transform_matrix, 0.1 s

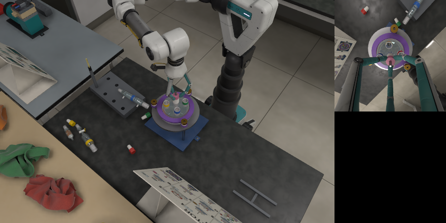R 421 -3 239, -1 0 -100, -96 -29 1, 21, tips 0 -16 198, 15 8 199, -15 9 199. Base. Camera 902 499 1130, -37 -43 -82, -74 68 -2
matrix: 0.292 -0.956 -0.006 0.421 -0.956 -0.292 0.001 -0.003 -0.003 0.006 -1.000 0.239; gripper: 0.021; thumb: 0.000 -0.016 0.198; index: 0.015 0.008 0.199; middle: -0.015 0.009 0.199
base: 0.000 0.000 0.000

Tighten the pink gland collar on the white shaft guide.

matrix: -0.367 -0.930 -0.003 0.421 -0.930 0.367 -0.002 -0.003 0.003 0.002 -1.000 0.239; gripper: 0.006; thumb: 0.000 0.001 0.192; index: -0.011 -0.005 0.188; middle: 0.009 -0.004 0.189
